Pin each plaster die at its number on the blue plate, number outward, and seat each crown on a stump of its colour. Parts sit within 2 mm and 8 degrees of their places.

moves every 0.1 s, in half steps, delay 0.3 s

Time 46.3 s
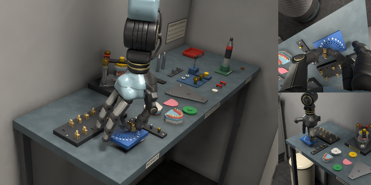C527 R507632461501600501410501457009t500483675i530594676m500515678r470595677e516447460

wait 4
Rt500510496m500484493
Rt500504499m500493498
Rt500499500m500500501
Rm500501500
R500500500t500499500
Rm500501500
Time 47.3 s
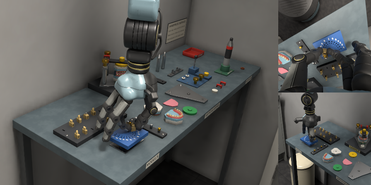C527 R507632461501600501410501457011t500482676i530594676m500516678r470595677e516447460

Rt500498500m500502500
Rt500495500i500507497m500505500r500507497
Rt500494500i500516491m500506500r500517491
Rt500494500i500517491r500521487
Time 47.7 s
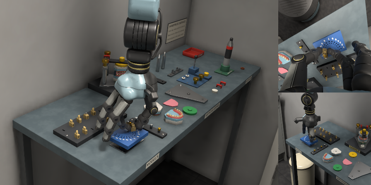C527 R507632461501600501410501457014t500481676i530594676m500518678r470595677e516447460

Rt500495500i500516490r500519487
Rt500498500i500514491r500513491
R500498500t500501500i500512490r500510492
R500478500500502500500i500509493
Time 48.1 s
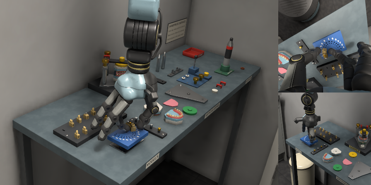C527 R507632461501600501410501457025t500475676i530611667m500523678r470614665e516447460

R499454501500504500500m500499500r500503497
R489456503500510500500i500505496r500504496e491462428
R478478506500518500500i500503497e483490410
R469494512500522500500
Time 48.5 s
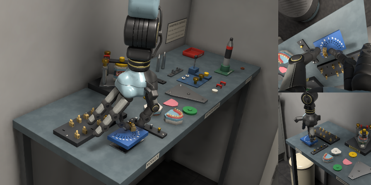C527 R507627461501600500409501459025t500475676i530622660m500523678r470622660e515442455

R464496510500522500500
R464494510500522500500
R464494512500524500500
R454498517501534501500
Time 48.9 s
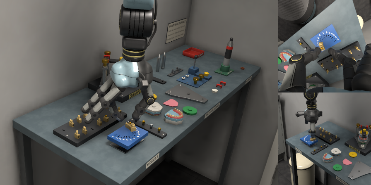C527 R501624463501600500404501472023t500476676i530625657m500522678r470622660e512442438

R441502519501546501500
R431504521500554500500
R426504524500556500500e492554441
R426504526501558501500e494556451
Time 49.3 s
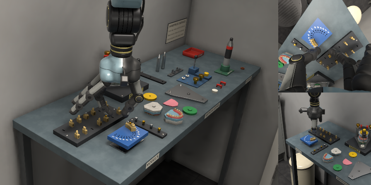C527 R491623466501600500400501497023t500476676i530625657m500522678r470622660e510447426

R420508527501560501500
R413518528501558501500
R426534526501548501500
R458550515500526503500
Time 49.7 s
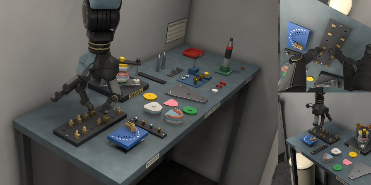C527 R475624471501600500408501538023t500476676i530625657m500522678r470622660e509460415

R486554506500510503500e499554516
R499542501e500538508
R500526500e500522506
Re500506503
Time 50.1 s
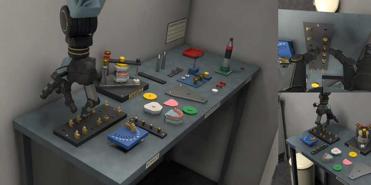C527 R464633475502600500418501558023t500476676i530625657m500522678r470622660e508475417

hold
R501502501
hold
Rt500503500m500497500r500503497
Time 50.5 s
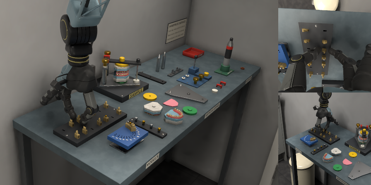C527 R464636475501600500419501558023t500476676i530625657m500522678r470622660e508477417

Rt500505500m500495500
hold
Rt500505500m500495500
Rt500505500m500495500
Rt500505500m500495500
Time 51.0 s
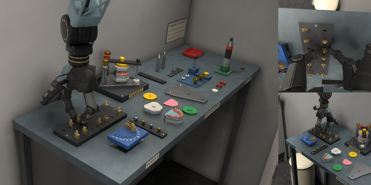C527 R464636475501600500419501558016t500479676i530625657m500518678r470621660e508477417

Rt500502499m500497499
Rt500506497i500495504m500490495r500501499
Rt500510495i500493506m500484492r500497502
Rt500512495i500493506m500482492r500494505
R501498501i500492506r500493505
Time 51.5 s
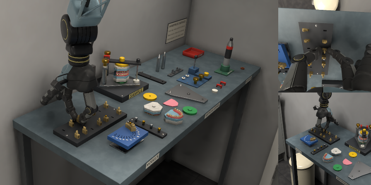C527 R464636475501600500419501558012t500481676i530625657m500516678r470621661e508477417

R500494500i500492506r500495504
R500490500i500492506r500496503
R500486500i500492505r500494504
R501474501500496500500i500492505r500497502
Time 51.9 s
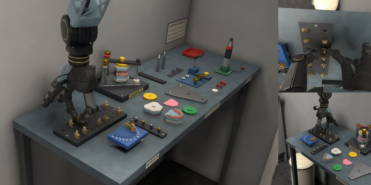C527 R464636475501600500419501558009t500482675i530616664m500514677r470612667e508477417

R500452500500490500500i500492505
R515436495500478500500i500492505r500499501e501436487
R548432482500462500500i500492504
R578446469500450497500e507398507
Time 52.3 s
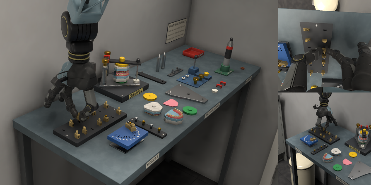C527 R464632475501600500417500556009t500482675i530606670m500514677r470607671e508471417

R595470463500444497500r500501500e512388558
R602492461499442499500i500496501e514406590
R603500460499442499500e517426593
R603500460500446497500
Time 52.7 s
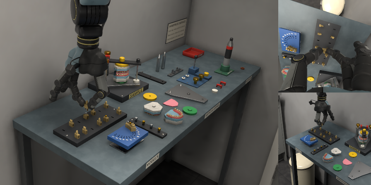C527 R475620470500600501405500530009t500482675i530598675m500514677r470607671e510450420

R598504460500454497500
R588512467499464499500
R566522477499476499500
R534532490
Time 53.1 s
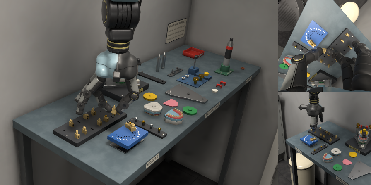C527 R497620462500600501400501490009t500482675i530594676m500514677r470607671e514437442

R508534497499498499500
R497530500
R500520503
hold
